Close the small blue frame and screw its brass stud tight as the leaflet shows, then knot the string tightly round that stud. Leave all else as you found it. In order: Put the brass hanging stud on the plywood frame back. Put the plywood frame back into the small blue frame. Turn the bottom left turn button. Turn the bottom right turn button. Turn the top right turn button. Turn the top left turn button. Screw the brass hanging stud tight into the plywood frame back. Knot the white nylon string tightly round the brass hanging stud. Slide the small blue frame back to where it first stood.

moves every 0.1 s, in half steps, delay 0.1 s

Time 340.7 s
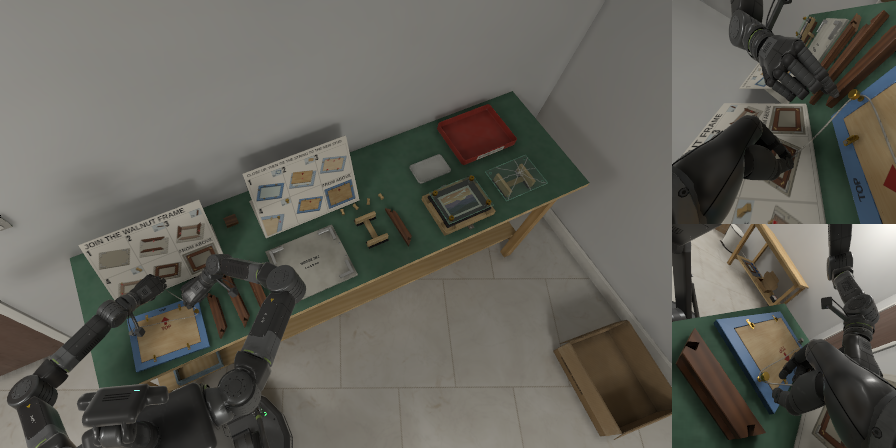C563 R379914376474597502431483430006t515532624i516562625m506544574r490540566l478539560e468836365 L350908389501586551422533446000t515459625i517450625m506455563r490457556l478458551e289863287

L490494498
hold
R499496499
hold
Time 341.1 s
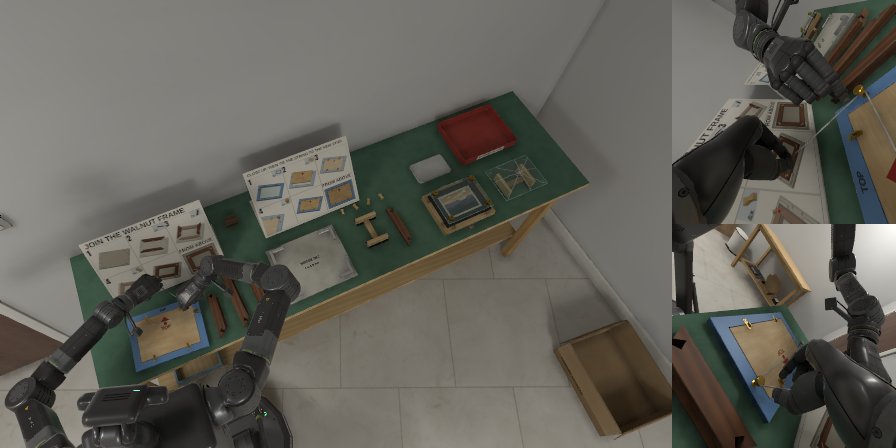C563 R376915375473596501433483428006t515532624i516562625m506544574r490540566l478539560e465837366 L347907390501585552424534445000t515459625i517450625m506455563r490457556l478458551e289863286

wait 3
R497500497
R496504498
R490512498
R487516498
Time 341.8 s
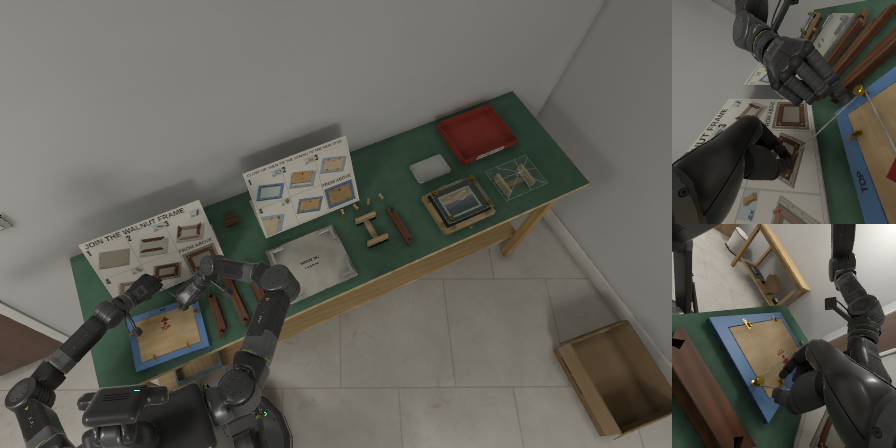C563 R375915375473596502433483428006t515532624i516562625m506544574r490540566l478539560e464838366 L347907390500585552424534445000t515459625i517450625m506455563r490457556l478458551e289863286

R487520498
R492518500
R493514498
R497510497
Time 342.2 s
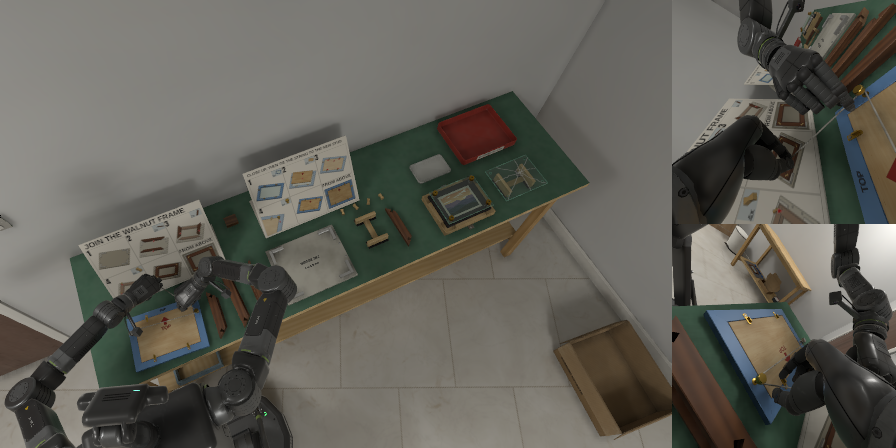C563 R373919375473596501433482428006t515532624i516562625m506544574r490540566l478539560e462841366 L347907390500585552424534445000t515459625i517450625m506455563r490457556l478458551e289863286

hold
hold
hold
Rt500502500i500499500
Rt500505500i500496500
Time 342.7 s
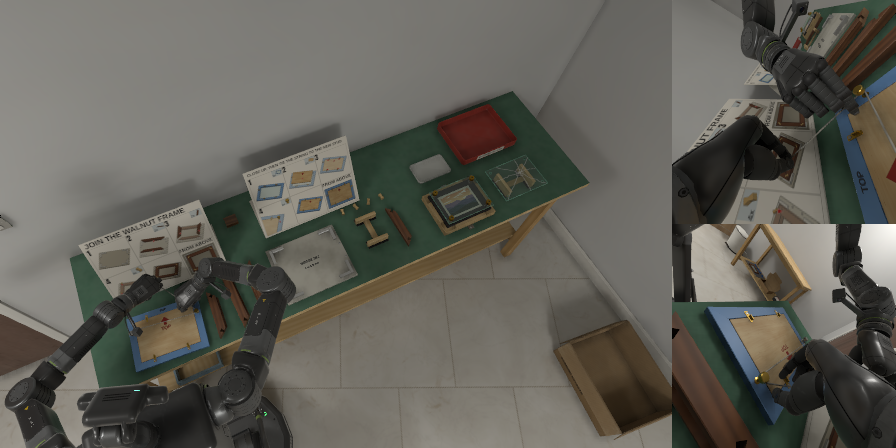C563 R373920375473596502433483428006t515532624i516562625m506544574r490540566l478539560e461841366 L347907390501585552424534445000t515459625i517450625m506455563r490457556l478458551e289863286

hold
Rt500504500i500496500
Rt500504500i500496500
Ri501496500
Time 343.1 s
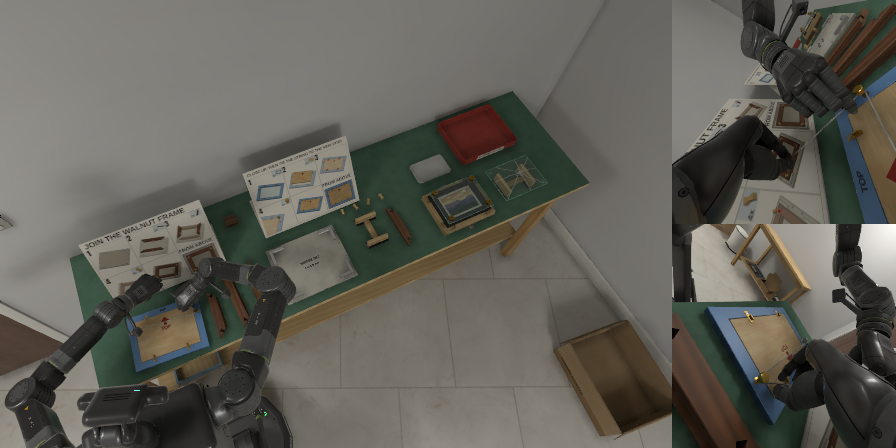C563 R373920375473596502433483428000t515537624i516558625m506544574r490540566l478539560e461841366 L347907390501585552424534445000t515459625i517450625m506455563r490457556l478458551e289863286

Rt500504500i501496500
Rt499504500i500496500
Rt499504500i500496500
Rt500506500i501495499
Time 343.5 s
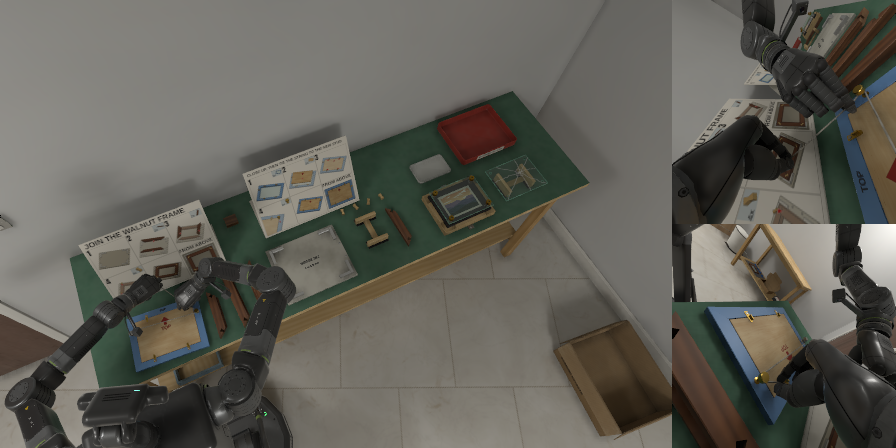C563 R373920375473596502433483428000t515540625i516554626m506544574r490540566l478539560e461841366 L347907390500585552424534445000t515459625i517450625m506455563r490457556l478458551e289863286

Rt500506499i501494498
Rt500507499i501494498
Rt501506497m500500499l500500499
Rt501509496i502490497m500500497r500500497l501500498
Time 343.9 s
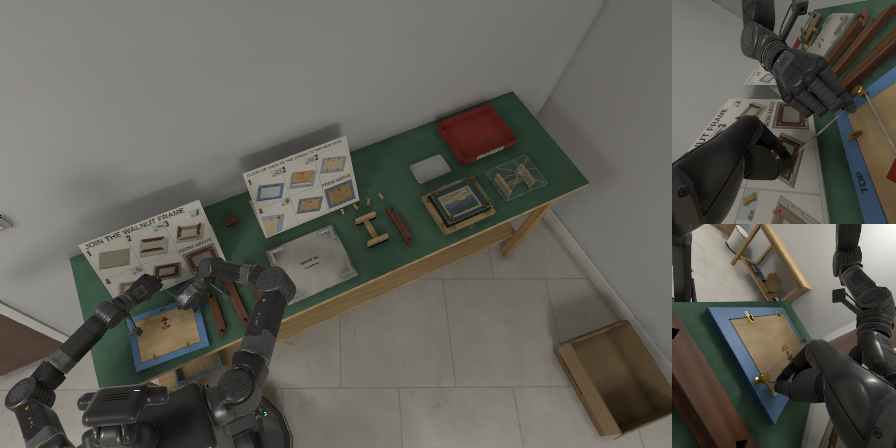C563 R373920375473596502433483428000t515542625i517553626m506544574r490540566l478539560e461841366 L347907390500585552424534445000t515459625i517450625m506455563r490457556l478458551e289863286

Rt501512495i502486495l501500497
Ri502487495m500500497r500500497
Rm500500497r500500497l501500497
Rm500500497r500500497
Rm500500497r500500497l500500498
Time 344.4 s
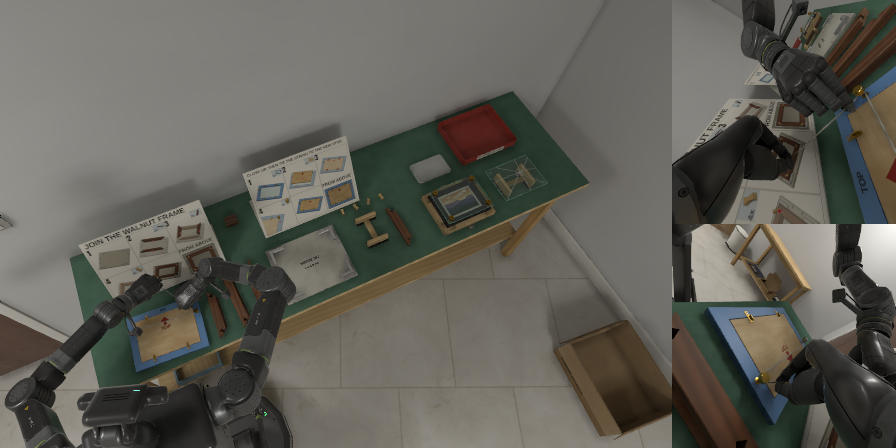C563 R373920375473596502433483428000t514542625i517551626m506544570r490540562l479539556e461841366 L347907390501585552424534445000t515459625i517450625m506455563r490457556l478458551e289863286

Rm500500497r500500497l500500498
R500498497500502500500m500500497l500501498 L501496499
R503498500499506501500m500500497r500501498l500501498 L504496496501502501500
R507498502496514501500m500500497 L512496495501504501500
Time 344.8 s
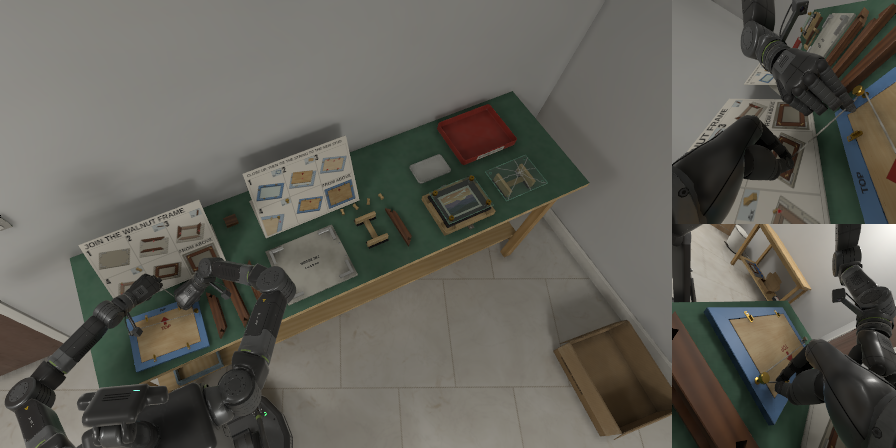C563 R373920375473596502432482429000t515542625i517551626m506544565r490540558l479540553e462841366 L348907390500585552424534445000t515459625i517450625m506455563r490457556l478458551e289863286

R514498503491524502500m500501498r500501499l500501499e535512487 L519496491500508503500
R518498505488532505500r499501499l500501499e548520481 L525494488500510503500
R524498505487536507500m500501499e555524477 L527494488501512504500
R524498505486538508500r500501499l500501499e552522477 L529494487501514504500
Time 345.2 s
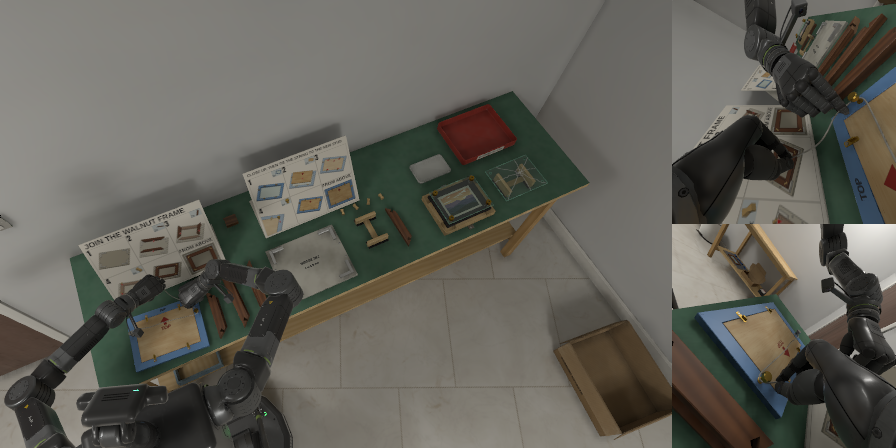C563 R376920376471596501422477442000t515542625i517551626m506545563r490541557l478541552e467843364 L351907388502585552420533449000t515459625i517450625m506455563r490457556l478458551e289862287

R523498501486538508500r500501499e552522474 L529494487501514504500
R524498500486538508500r500502499e551520472 L527492488501512501500
R527498494486536508500e554518470 L526496487500510503500
R529496490484534509500e554516467 L523494490501508504500
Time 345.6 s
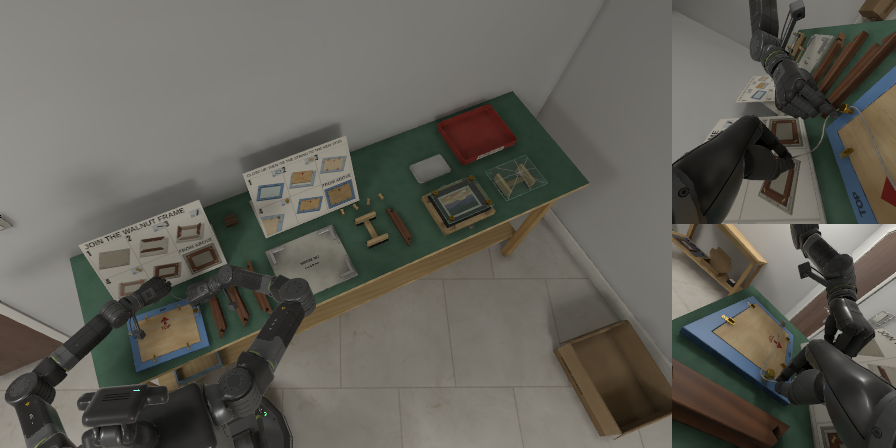C563 R380920377466594499412468466000t515542625i517551626m506545563r490543556l478542551e477847359 L357906387504585553416531456000t515459625i517450625m506455563r490457556l478458551e289860289

R526496484485534511500e553520463 L520494490503506506500
R522496480488532511500e550522460 L519494491503506506500
R518498475491528511500e546526458 L517494492501506504500
R514496474492524512500e541526459 L517494492501506504500
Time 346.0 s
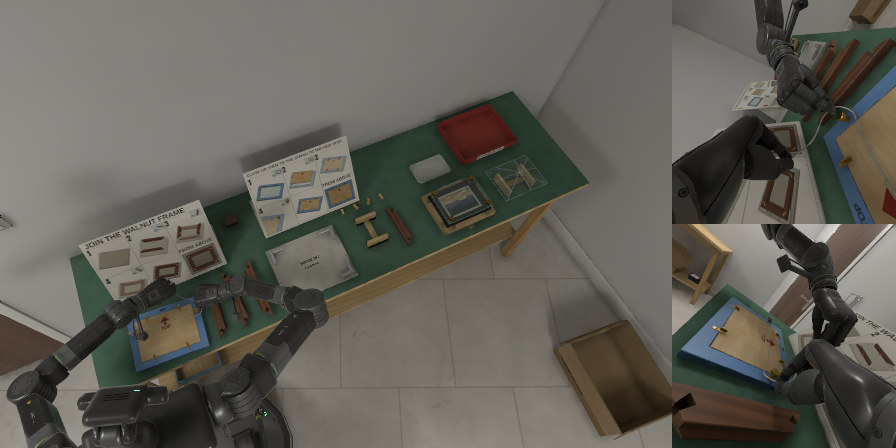C563 R385920374460591499409460489000t515542625i517551626m506545563r490543556l478542551e488851352 L361905385503584553413528461000t515459625i517450625m506455563r490457556l478458551e290860290

R512494475495522513500e537526458 L519494491503504503500
R509490478498518513500e533524459 L517494489503506503500
R507486480500512511500e527520464 L515492486504506502500
R504482483501508510500e521516473 L509488481506508500500
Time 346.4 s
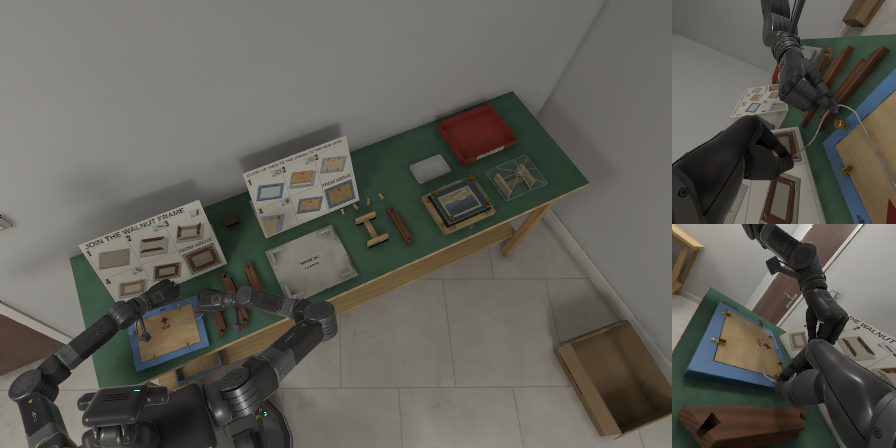C563 R387919370452588502412452503000t515542625i517551626m506545563r490543556l478542551e495855344 L364904384503584555411527464000t515459625i517450625m506455563r490457556l478458551e291859291

R500478489501504510500 L505484476506510497500
R502476493500502508500 L504480475507512496500
R502476496501500507500 L504480475509512495500e481480491
R502478496501500507500e509508483 L503482473509512495500
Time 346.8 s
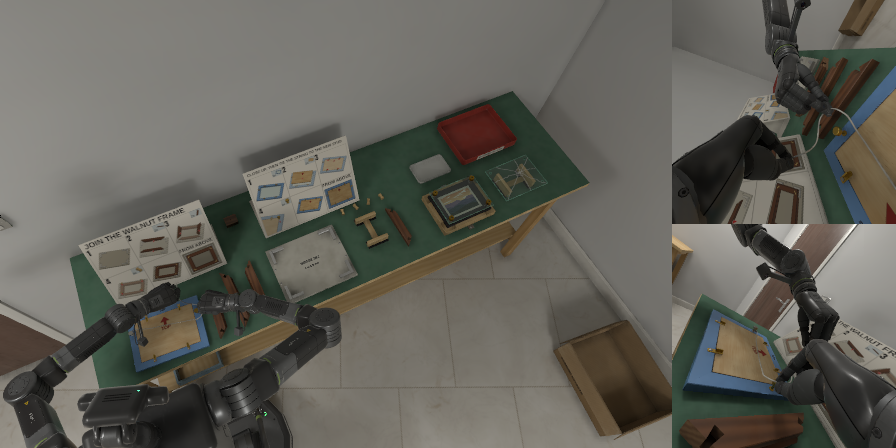C563 R388914368447585503416447505000t515542625i517551626m506545563r490543556l478542551e499857339 L366901379509581558409530473000t515459625i517450625m506455563r490457556l478458551e288858289

R500478494501500507500e509510483 L503480473509510495500
R500482494500500506500e506510486 L501484477507510496500
R499484496e505506490 L504486483506508497500
R500490497500500503500 L502490490
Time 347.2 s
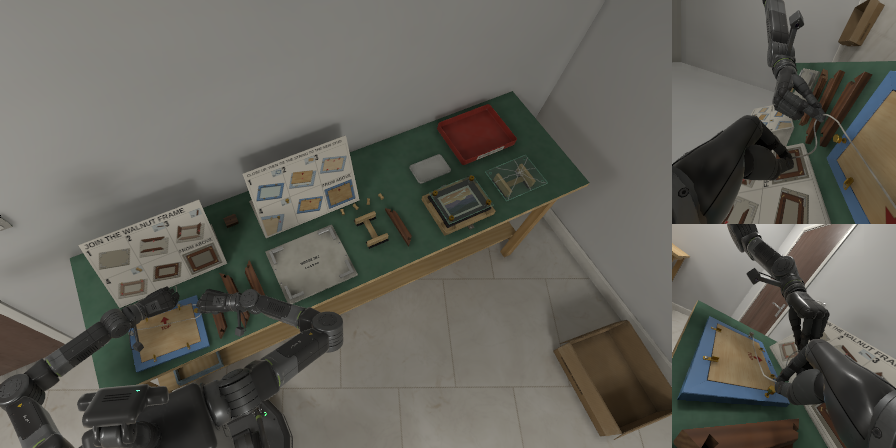C563 R388911368444583504418444505000t515542625i517551626m506545563r490543556l478542551e500859337 L367899376515578561408534480000t515459625i517450625m506455563r490457556l478458551e285855287

L502496493
hold
hold
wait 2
L500498492501506499500
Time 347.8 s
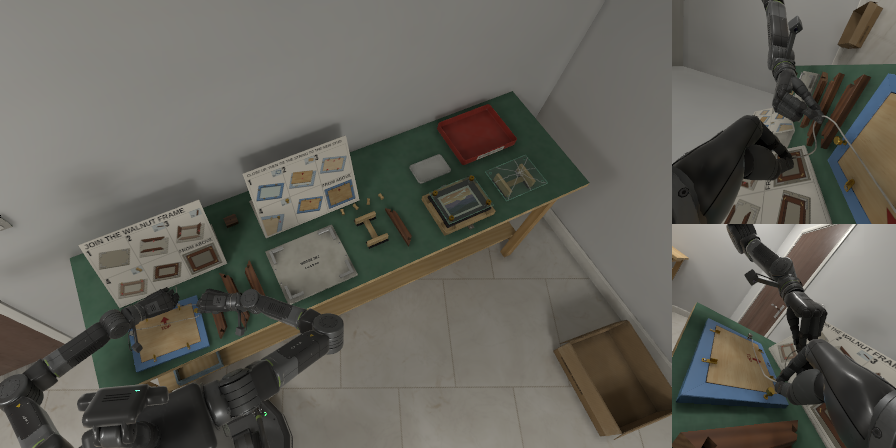C563 R388910368443582504418443505000t515542625i517551626m506545563r490543556l478542551e501860335 L367898375516577562408534481000t515459625i517450625m506455563r490457556l478458551e284854287

L499496487502512496500
L497496479503520494500
L499496469505526493500
L500496462505534490500
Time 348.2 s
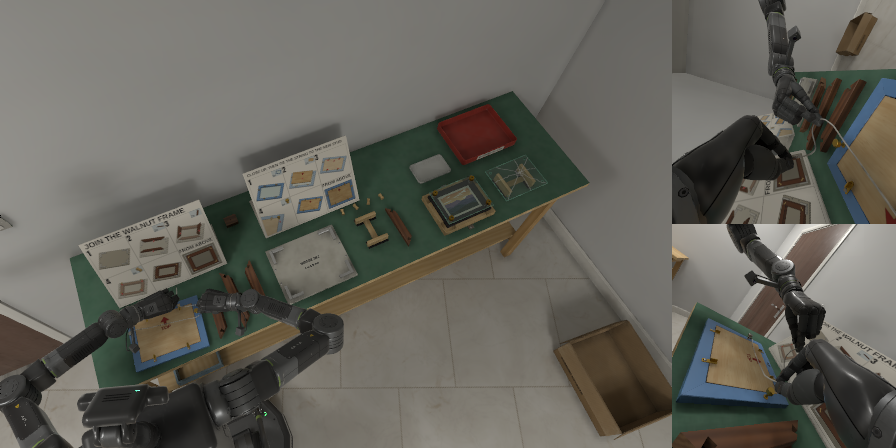C563 R388910368443582504418443505000t515542625i517551626m506545563r490543556l478542551e501860336 L367898373521576561407536488000t515459625i517450625m506455563r490457556l478458551e284855286

L500496462505538490500
L503500465503540492500e516538488
L506506468500538497500
L507510469497540500500
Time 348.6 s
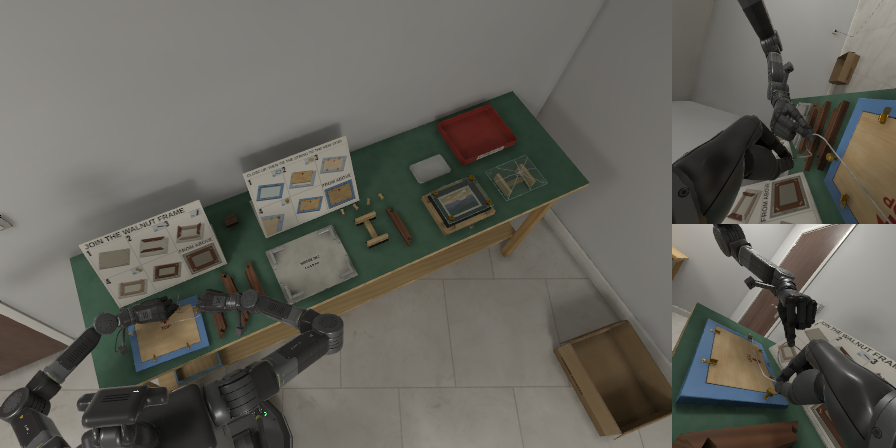C563 R388910368443582504418443505000t515542625i517551626m506545563r490543556l478542551e501860335 L369898365542573554410542514000t515459625i517450625m506455563r490457556l478458551e286866280

L507512472493540501500
L508514473493540501500
L508514476491538502500
L511516479488536505500
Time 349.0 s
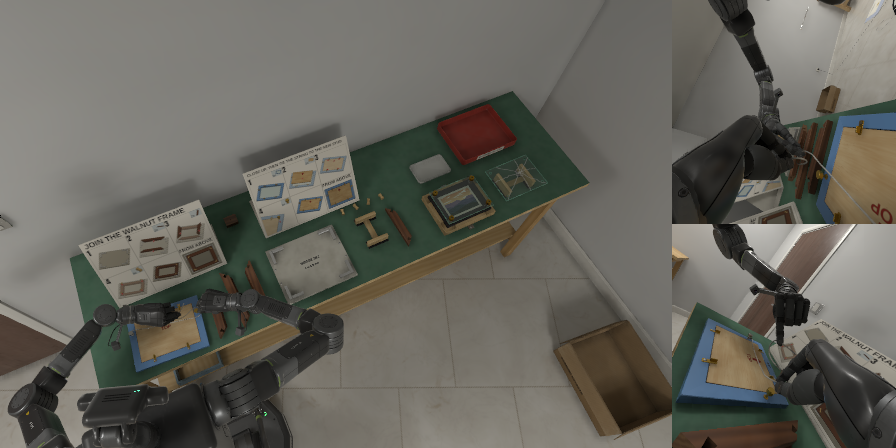C563 R388910368443582504418443505000t515542625i517551626m506545563r490543556l478542551e501860336 L371901360554575539416542535000t515459625i517450625m506455563r490457556l478458551e291867285

L514518482484534509500
L513520488480528513500
L514522492475526515500e544474557
L516522494472524517500
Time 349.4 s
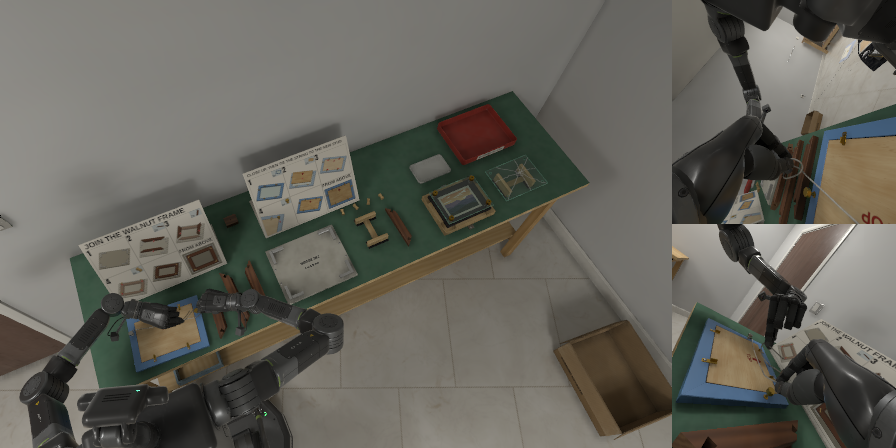C563 R388910368443582504418443505000t515542625i517551626m506545563r490543556l478542551e501860336 L373904356556580521422542547000t515459625i517450625m506455563r490457556l478458551e297865292

L517522495472522517500
L516524496474516516500
L514526498475512515500
L513526499477502510500
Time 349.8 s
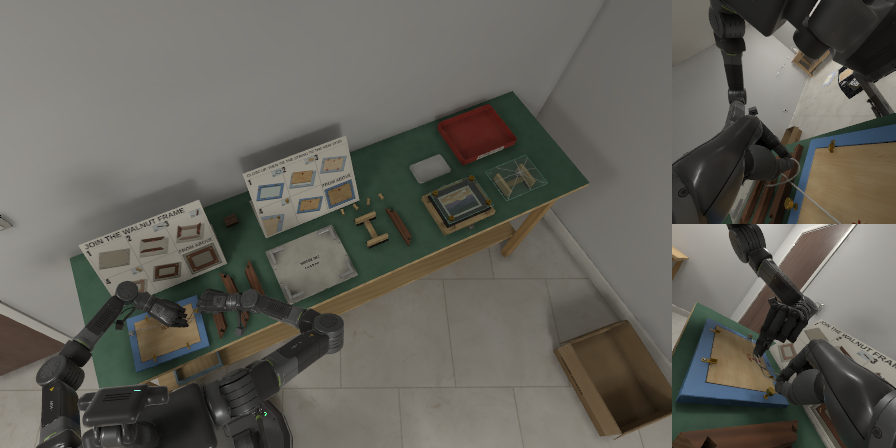C563 R388910368443582504418443505000t515542625i517551626m506545563r490543556l478542551e501860336 L376909355548587498425543550000t515459625i517450625m506455563r490457556l478458551e308861303

L511526500478492509500
L508528500480486505500
L507526502483486505500
L504520502489488502500
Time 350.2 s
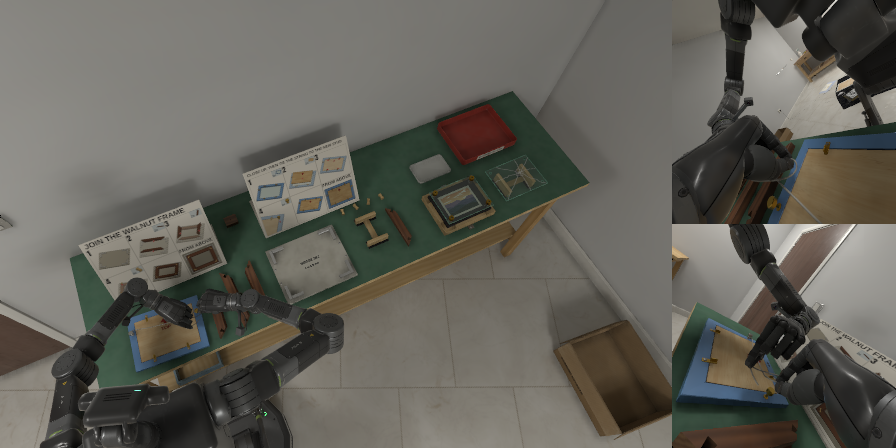C563 R388910368443582504418443505000t515542625i517551626m506545563r490543556l478542551e501860336 L378915355543589485421546542000t515459625i517450625m506455563r490457556l478458551e316862306

L503512500493492501500
L501506499
L500500497499498501500
L500498497
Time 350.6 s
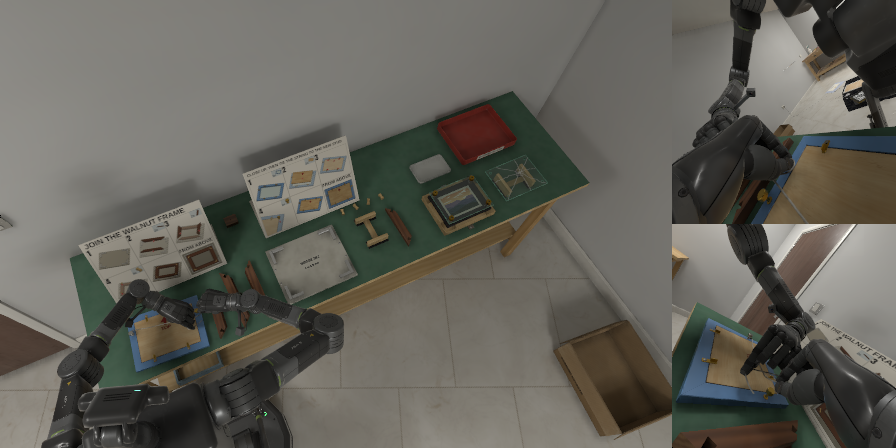C563 R388910368443582504418443505000t515542625i517551626m506545563r490543556l478542551e501860336 L379918355544588482419547534000t515459625i517450625m506455563r490457556l478458551e319864306

hold
hold
L499498499504496499500
L497498500507490499500
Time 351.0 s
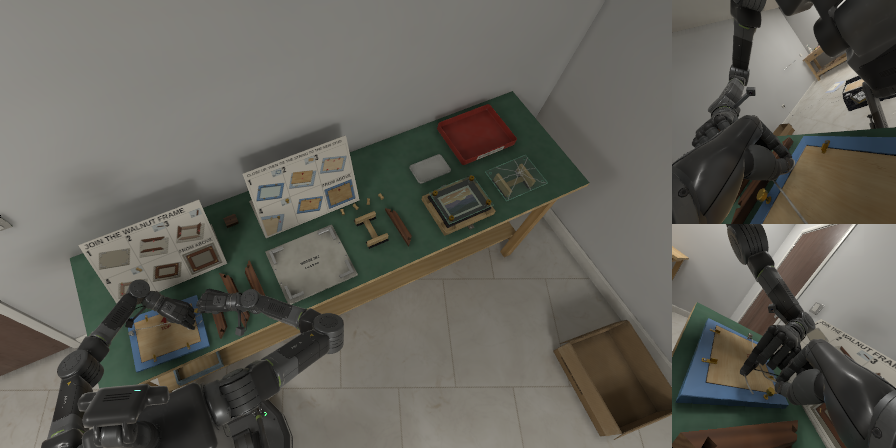C563 R388910368443582504418443505000t515542625i517551626m506545563r490543556l478542551e501860336 L379918355543589483418547533000t515459625i517450625m506455563r490457556l478458551e318864306

L496498501513480499500
L496498501518474499500e435508462
L496498501524468500500
L496498501524466500500
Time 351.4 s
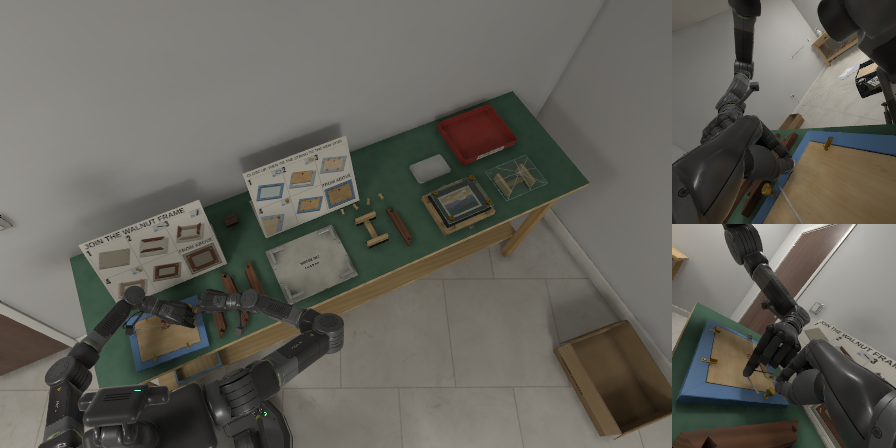C563 R388910368443582504418443505000t515542625i517551626m506545563r490543556l478542551e501860336 L378918357545590500413543525000t515459625i517450625m506455563r490457556l478458551e307866299

L497498503526466498500
L497496506527466500500
L497496506527466503500
L495494507528468504500
